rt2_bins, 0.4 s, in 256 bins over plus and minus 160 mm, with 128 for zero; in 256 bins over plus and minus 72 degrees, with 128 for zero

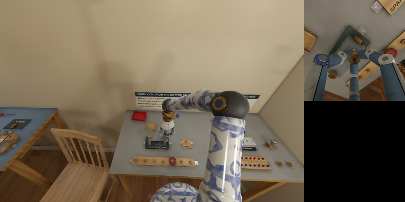R 518 78 114, 0 -1 -100, -99 -14 0, 19, tips 0 -16 146, 14 8 145, -18 10 146. Base. Camera 25 154 806, 77 3 -64, 4 -100 0

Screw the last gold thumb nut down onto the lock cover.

0 128 127 117 129 127 128 249 128 128 128 128 128 128 128 128 128 128 128 128
